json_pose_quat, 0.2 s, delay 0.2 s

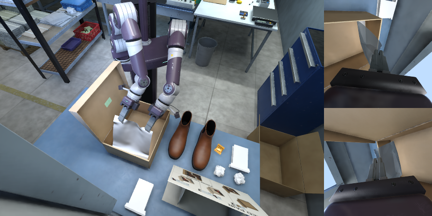R 478 -313 1034, 30 -64 -70, -50 52 -69, 2. L 580 -205 1032, 29 -64 -71, 50 -53 68, 2. Base. Camera 957 -314 1727, -54 25 -80, 38 92 4
{"right": {"position": [0.478, -0.313, 1.034], "rotation": [0.039, -0.307, 0.871, -0.382], "gripper": 0.002}, "left": {"position": [0.580, -0.205, 1.032], "rotation": [0.376, 0.874, 0.304, 0.037], "gripper": 0.002}, "base": [0.000, 0.000, 0.000]}

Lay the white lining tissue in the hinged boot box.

{"right": {"position": [0.440, -0.278, 0.983], "rotation": [0.006, -0.326, 0.891, -0.317], "gripper": 0.000}, "left": {"position": [0.542, -0.168, 0.981], "rotation": [0.309, 0.894, 0.325, 0.001], "gripper": 0.000}}
